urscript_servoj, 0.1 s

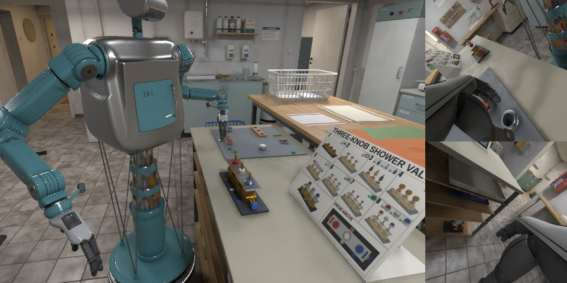R joints -28 48 9 102 45 -36 4, 331 -461 798, 0 0 -100, 100 0 0, 96, tips 15 -12 123, 21 106 124, 4 106 125. L joints -46 23 52 108 86 -81 -85, 127 470 855, 0 0 -100, -70 71 0, 53, tips 15 -13 125, 24 -81 125, 7 -81 126. Torso joints 378. Base. Camera 915 -680 1337, -56 75 -36, 80 60 1
servoj([-0.4845, 0.8330, 0.1640, 1.7789, 0.7801, -0.6260, 0.0784]) # right
rq_move(0) # right
set_thumb([0.015, -0.012, 0.123]) # right
set_index([0.021, 0.106, 0.124]) # right
set_middle([0.004, 0.106, 0.125]) # right
servoj([-0.7951, 0.3930, 0.9118, 1.8841, 1.5032, -1.4130, -1.4881]) # left
rq_move(114) # left
set_thumb([0.015, -0.013, 0.125]) # left
set_index([0.024, -0.081, 0.125]) # left
set_middle([0.007, -0.081, 0.126]) # left
set_torso([0.378])
set_base([0.000, 0.000, 0.0000])

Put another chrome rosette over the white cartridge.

servoj([-0.7647, 0.3905, 0.8696, 1.8306, 1.4782, -1.3870, -1.5245]) # left
set_base([0.000, 0.000, 0.0005])
